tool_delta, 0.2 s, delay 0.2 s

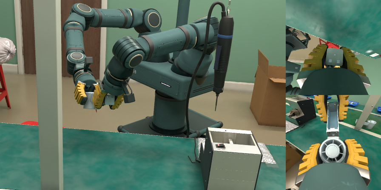R -128 490 1125, 42 34 -85, -84 -22 -50, 51. L -81 459 1040, -31 91 28, -89 -18 -42, 27. Camera 615, 3 38 93, 100 -7 0

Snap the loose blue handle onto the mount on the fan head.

R500500500500500500490 L495500500500505500478
